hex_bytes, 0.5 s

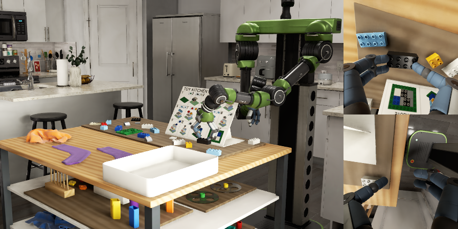R 443 455 2218, 0 100 0, 52 0 86, 50, tips 0 -34 131, 12 33 132, -12 33 132. L 160 470 1958, 0 100 0, -81 0 59, 44, tips 0 31 129, 12 -30 131, -12 -30 131. Base. Camera 1410, 0 18 98, 100 0 0

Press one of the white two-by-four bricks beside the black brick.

6314F4866823801A2F9B38008008008008008008008008005742CF7A07F78143E4C5C800800800800800800800800800800800800
